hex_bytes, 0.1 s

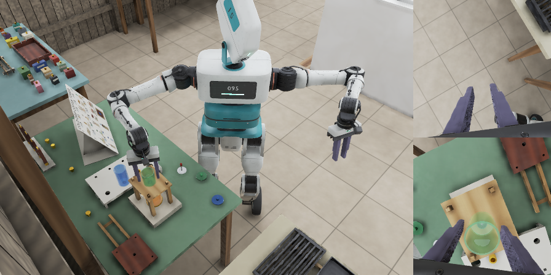R -291 1166 903, 0 100 0, -98 0 -19, 72. L 548 1104 949, 6 98 -16, -93 0 -36, 32. Base. Camera 2112, -2 72 70, 100 3 0

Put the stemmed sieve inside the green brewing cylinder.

7FF800767800800800705800800800800800800BFF800800800
